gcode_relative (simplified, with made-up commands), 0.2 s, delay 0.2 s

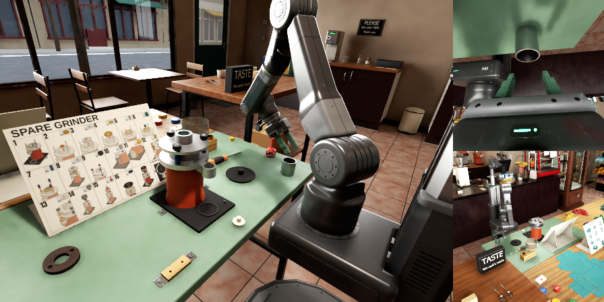R 304 -252 115, -70 -1 -71, 1 -100 0, 58. Base. Camera -53 606 515, 56 -71 -43, -77 -64 5

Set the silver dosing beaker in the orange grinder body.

G91 G1 X-0.6 Y0.0 Z-6.5 A0.0 B0.0 C0.0 S76.4
